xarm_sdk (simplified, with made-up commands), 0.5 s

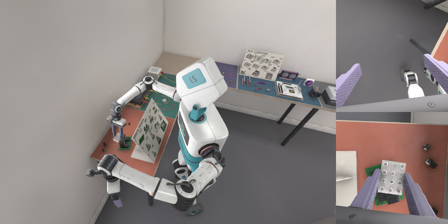R 564 -222 938, 11 22 -97, 81 -58 -4, 46. L 532 256 1148, 0 0 -100, 0 -100 0, 128. Base. Camera 400 601 2029, -17 -67 -73, -98 21 4
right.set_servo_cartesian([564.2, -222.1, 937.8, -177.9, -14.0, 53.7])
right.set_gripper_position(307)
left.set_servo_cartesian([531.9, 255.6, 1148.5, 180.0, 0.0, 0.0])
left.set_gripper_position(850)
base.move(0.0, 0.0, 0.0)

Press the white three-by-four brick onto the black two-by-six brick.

right.set_servo_cartesian([539.0, -242.7, 923.3, -179.6, -18.2, 74.6])
right.set_gripper_position(240)
left.set_servo_cartesian([531.9, 255.5, 1148.5, 180.0, 0.0, 0.0])
base.move(-0.1, -0.1, 0.0)
